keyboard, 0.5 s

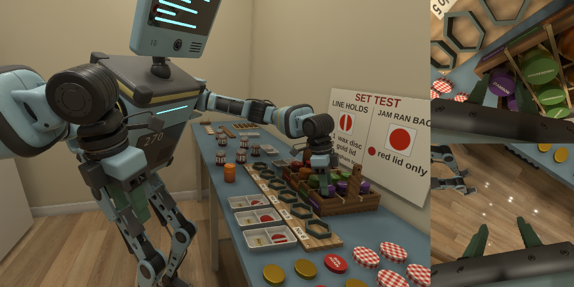R -150 235 342, 11 98 16, 81 0 -58, 55. L 363 377 654, 21 97 -15, 58 0 82, 47. Base. Camera 460, 0 32 95, 100 1 0

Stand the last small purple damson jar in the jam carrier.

L> f1 z15
